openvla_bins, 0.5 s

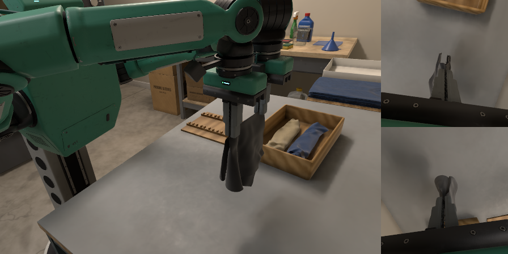R 86 6 504, 6 88 47, -74 -28 61, 3. L 166 -44 585, 7 88 47, 75 27 -61, 2. Base. Camera 514, -6 -88 -48

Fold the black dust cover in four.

127 129 127 128 128 128 2 127 129 126 128 128 128 0 129 139 128
